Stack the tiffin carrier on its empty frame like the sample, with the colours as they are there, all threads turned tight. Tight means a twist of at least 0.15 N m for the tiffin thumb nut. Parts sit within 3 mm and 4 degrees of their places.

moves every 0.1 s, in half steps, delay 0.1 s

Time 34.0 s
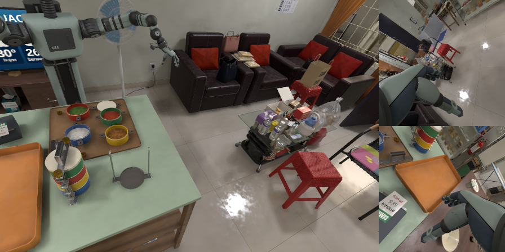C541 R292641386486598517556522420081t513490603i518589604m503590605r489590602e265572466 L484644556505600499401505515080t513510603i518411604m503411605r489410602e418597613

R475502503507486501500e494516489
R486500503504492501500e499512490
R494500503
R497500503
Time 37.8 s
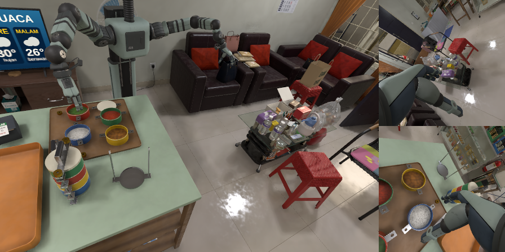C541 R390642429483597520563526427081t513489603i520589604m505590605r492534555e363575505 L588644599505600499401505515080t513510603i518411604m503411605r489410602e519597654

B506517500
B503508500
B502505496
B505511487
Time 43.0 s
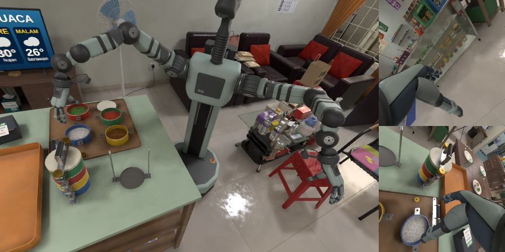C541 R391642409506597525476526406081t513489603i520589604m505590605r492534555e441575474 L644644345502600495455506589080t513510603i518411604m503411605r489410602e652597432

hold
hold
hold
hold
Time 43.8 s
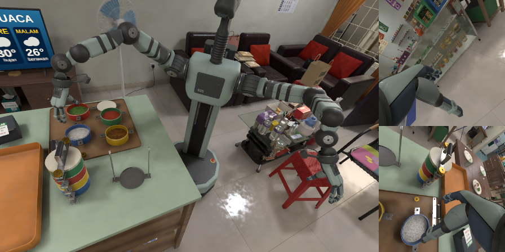C541 R391642409506597525476526406081t513489603i520589604m505590605r492534555e441575474 L644644345502600495455505589080t513510603i518411604m503411605r489410602e652597432

R480564500506490500500t500507501i500490501m500492500
R476578498506486500500t500510501i500490500m500490500
R472586500507486499500t500511500i500490500m500490500
R472590500507488499500t500511500i500490500m500489500
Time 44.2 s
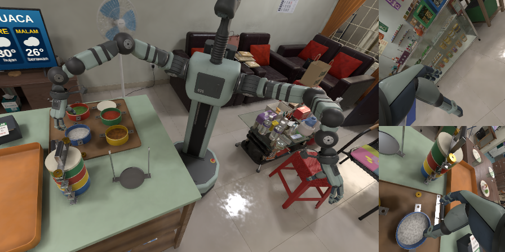C541 R386658408505595530484531406067t513499605i520576605m505580605r492534555e437585468 L644644344502600495455505589080t513510603i518411604m503411605r489410602e652597431

R479584501504490499500t500511500i500489500m500489500
R486574503501492499500t500511500i500489500m500489500
R496558501t500511500i500495500m500489500
R500542503t500504500i500495500m500495500
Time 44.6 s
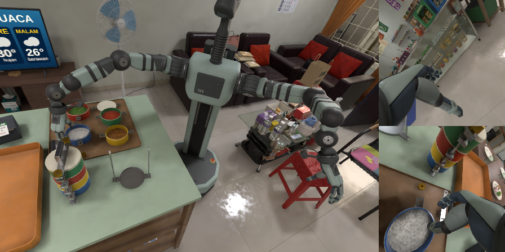C541 R381677408504594534492534406038t513513605i520563606m505565605r492534555e433604462 L644644345502600495455505589080t513510603i518411604m503411605r489410602e652597432

R503520503t500503500m500495500
Rt500503500
Rt500506499i500497499m500496499
Rt500501500i500500499m500499500
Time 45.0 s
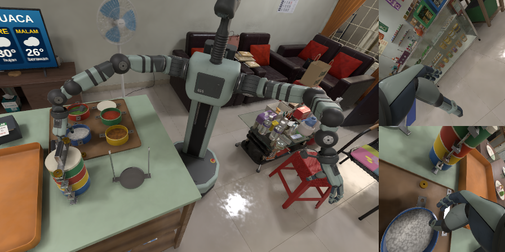C541 R382680408503594534491534406030t513517605i520560606m505560605r492534555e433606462 L644644345502600495455505589080t513510603i518411604m503411605r489410602e652597432

R501498501t500501500i500499500m500499500
Ri500501500m500501500
hold
Ri500501500
hold
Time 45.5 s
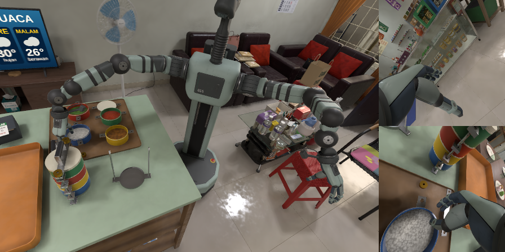C541 R381680408503594534491534406029t513519604i520560605m505560605r492534555e433606462 L644644345502600495455505589080t513510603i518411604m503411605r489410602e652597432

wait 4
R503496506
hold
hold
hold
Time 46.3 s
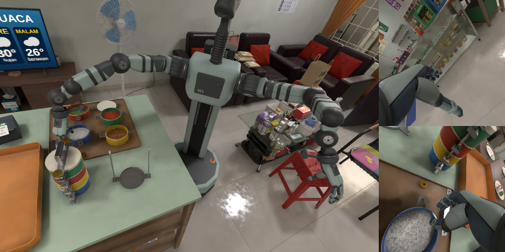C541 R382680408503594534491534406029t513519604i520560605m505560605r492534555e433605462 L644644345502600495455505589080t513510603i518411604m503411605r489410602e652597432

R503518503501500501500t500503500i500498500m500497500
R503536506503500500500t500505500i500496500m500496500
R501540504m500496500
R500534503t500504500i500496500m500496500
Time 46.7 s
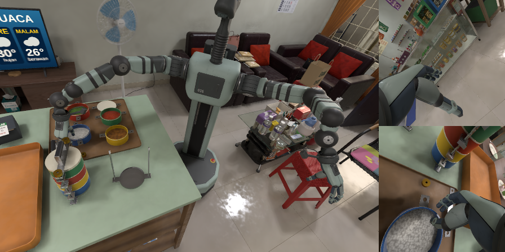C541 R382685409503594535491535407022t513522604i520557605m505557605r492534555e433608462 L644644345502600495455505589080t513510603i518411604m503411605r489410602e652597432

R501518504t500504500i500496500m500496500
Rt500504500i500496500m500496500
Rt500504500i500496500m500496500
Rt500504500i500496500m500496500
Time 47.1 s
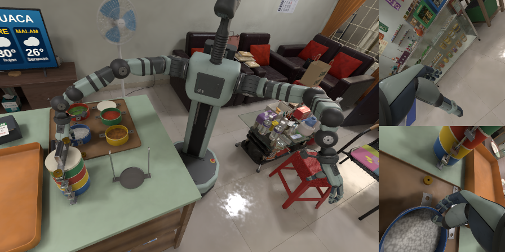C541 R382689409503594535491535407013t513527604i520553605m505552605r492534555e432612461 L644644345502600495455505589080t513510603i518411604m503411605r489410602e652597432

Rt500504500i500496500m500496500
Rt499504500i500496500m500496500
Rt499504500i500495500m500495500
Rt500504500i500495500m500495500
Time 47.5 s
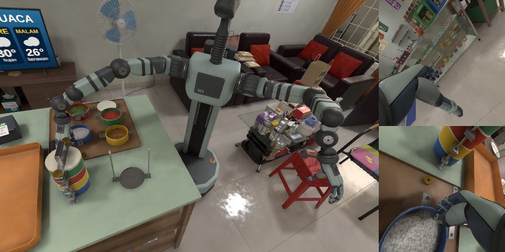C541 R382689409503594535491535407003t512532605i520547605m505547605r492534555e432612461 L644644345502600495455505589080t513510603i518411604m503411605r489410602e652597432

Rt500505500i500495500m500499500
Rt501504498i500498499m500498499
Rt502514494i498495497m500494496r500500498
R501500501t503522489i497491495m499490494
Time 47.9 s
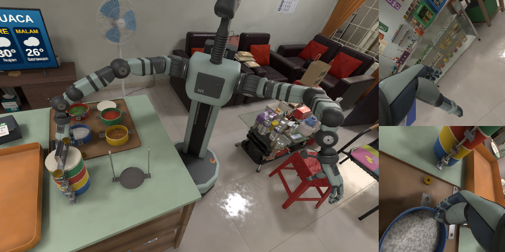C541 R382688409503594535491535407000t513533605i520545606m505546605r492534555e432612461 L644644345502600495455505589080t513510603i518411604m503411605r489410602e652597432

Rt503523489i497489495m499489494r500500497
Ri498490496
R503496503r500500498
R503484503i498491496r500500498
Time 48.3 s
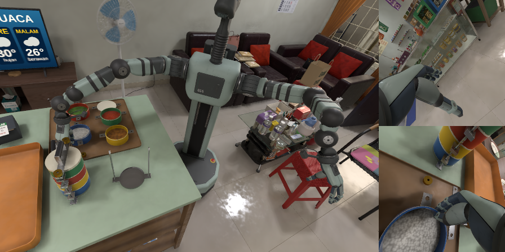C541 R382689409503594535491535407000t513534604i519544605m506545605r492534552e432612461 L644644345502600495455505589080t513510603i518411604m503411605r489410602e652597432

R503470503r500500498
R503466503
R503468503r500501498
R501478501
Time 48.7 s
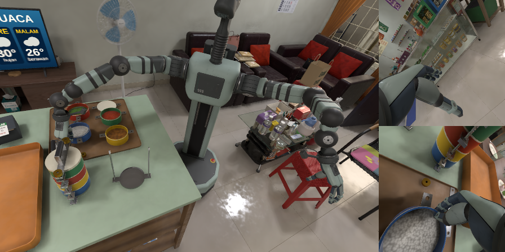C541 R382684409503594534491535407000t513534604i519544605m506546605r492534550e432608462 L644644345502600495455505589080t513510603i518411604m503411605r489410602e652597432

hold
R503496503m498488493r500501498
hold
hold
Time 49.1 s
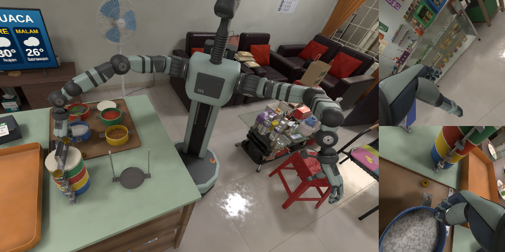C541 R382682409504594534491535407000t512534604i519544605m505545605r491535548e432607462 L644644345502600495455505589080t513510603i518411604m503411605r489410602e652597432

R517478497501492501500
R533456488501484501500t503522489m501490494
R547434479503478500500
R558424477503474500500
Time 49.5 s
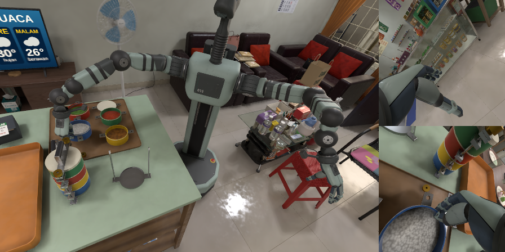C541 R387674406499594535501535406000t513534604i519544605m507545605r491536547e435599461 L644644345502600495455505589080t513510603i518411604m503411605r489410602e652597432

R564418474501470501500
R564416474503468500500
R567418474503468500500
R570422471503468500500
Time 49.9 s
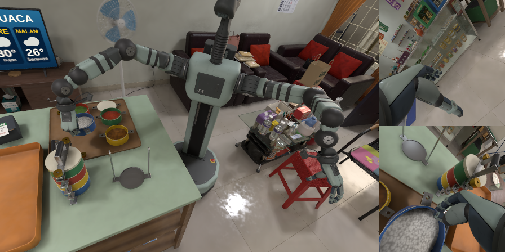C541 R399659400491593535520536409000t513534604i519544605m508545604r491536547e440588460 L644644345502600495455505589080t513510603i518411604m503411605r489410602e652597432

R574428467503468500500
R578436465501466501500
R584444466501466501500t501522489m497488494
R588450464503468500500
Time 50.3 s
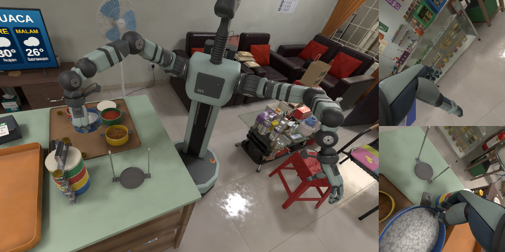C541 R418643391480593532545537419000t513534604i519544605m508545604r491536547e452577457 L644644344502600495455505589080t513510603i518411604m503411605r489410602e652597432

R591460461501468499500
R591466459500466500500
R592474460501466501500
R594480461501468501500
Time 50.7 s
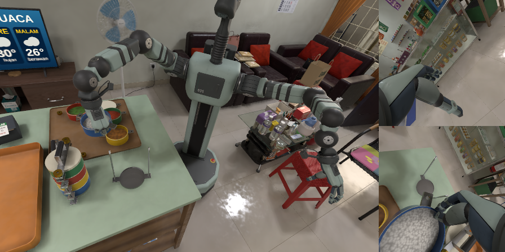C541 R436636383473593527562538431000t513534604i519544605m507545605r491536547e458575454 L644644345502600495455505589080t513510603i518411604m503411605r489410602e652597432

R595484460501470501500i499492496m497488493
R594486459501470501500
R594486459500468500500
R592488460500468500500t503522489m502492496
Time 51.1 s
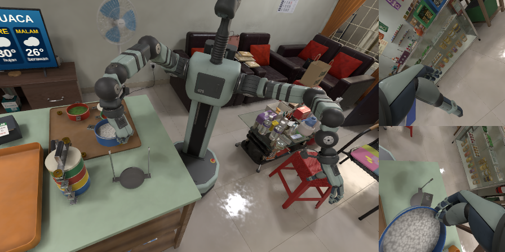C541 R459632371466592519578539451000t512534604i519545605m501543603r491536547e470578445 L644644344502600495455505589080t513510603i518411604m503411605r489410602e652597432

R584492466501472501500m503494497
R572498471500476503500
R548510484499484501500t501522490m502491496
R521522496
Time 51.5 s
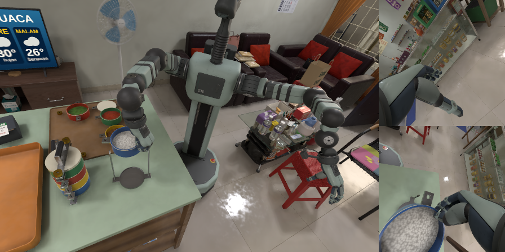C541 R475632364462592513585540465000t513535604i520545605m504545604r491536547e476584439 L644644344502600495455505589080t513510603i518411604m503411605r489410602e652597432

R504526504500498500500m500489495
R500524506
R499512504t501522489i498492497m497488493
R500502506
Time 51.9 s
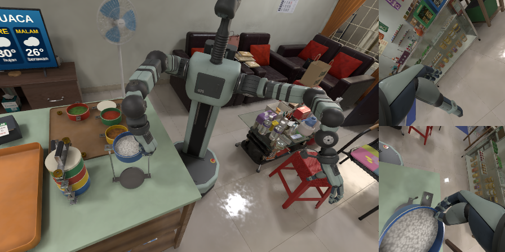C541 R476638363463592512586539467000t513534604i520544604m506545605r491536547e477586437 L644644344502600495455505589080t513510603i518411604m503411605r489410602e652597432

R500498506
Rm500490495
hold
hold
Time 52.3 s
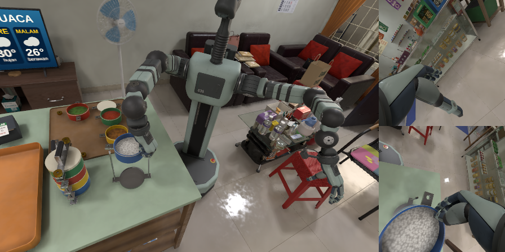C541 R476638363463592512586539467000t512535604i519545605m504545605r491536547e477586437 L644644344502600495455505589080t513510603i518411604m503411605r489410602e652597432

hold
hold
hold
R497498506
hold
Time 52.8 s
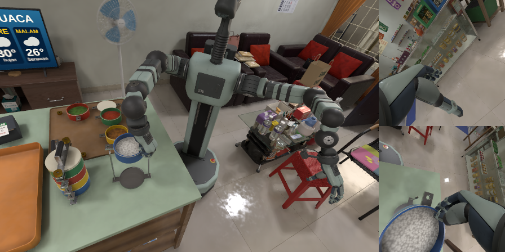C541 R476638363463592512586539467000t512535604i519545605m504545605r491536547e477586437 L644644344502600495455505589080t513510603i518411604m503411605r489410602e652597432

R499498507
hold
hold
R496510518494496503500
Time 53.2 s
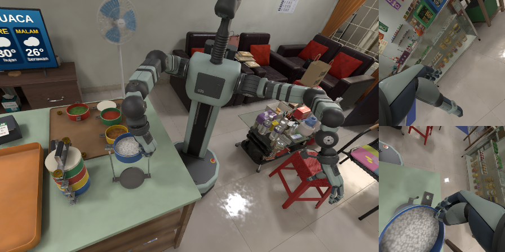C541 R476638364463592512586539467000t512535604i519545605m504545605r491536547e477585438 L644644344502600495455505589080t513510603i518411604m503411605r489410602e652597432

R494524531490494504500
R495524530494496503500
R498520516499498501500t500521490i498490496
R499518504
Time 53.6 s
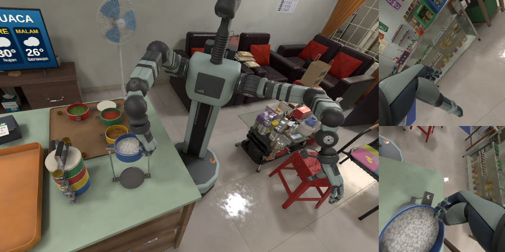C541 R475644368461592507586539468000t512535604i519545605m504545605r491536547e477578442 L644644345502600495455505589080t513510603i518411604m503411605r489410602e652597432

R500516500
R500514503
R499512504
R499506504
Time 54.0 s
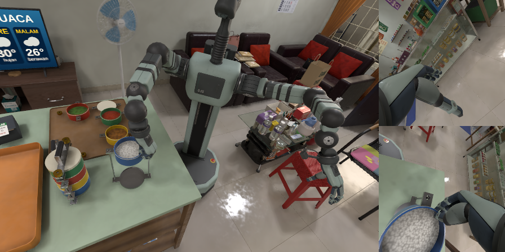C541 R475648367461592507586539468000t512535604i519544605m504545605r491536547e477579441 L644644344502600495455505589080t513510603i518411604m503411605r489410602e652597432

hold
hold
R499524504
R500552506
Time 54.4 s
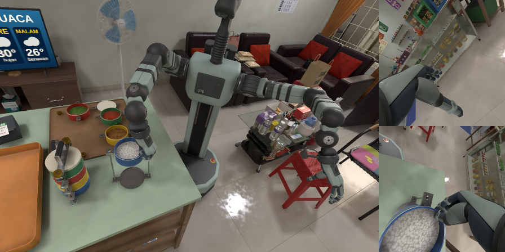C541 R475648367461592507586539468000t512535604i519544605m504545605r491536547e477579441 L644644344502600495455505589080t513510603i518411604m503411605r489410602e652597432

R500566506
R497572503
R499574501
R500572503e492540483
